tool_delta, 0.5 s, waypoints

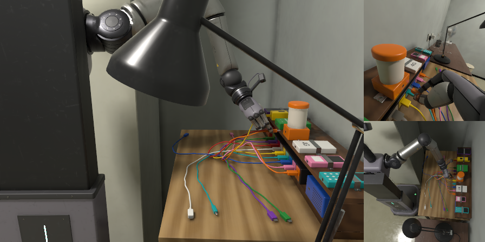R 259 274 860, 58 81 -5, -9 0 -100, 0, tips 15 29 105, 14 46 106, 5 37 53, -8 37 47. Base. Camera 392, 0 28 96, 100 1 0

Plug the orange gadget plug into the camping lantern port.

R505501506500500500499t499508497i501492497m500500500r500499500 B500500500
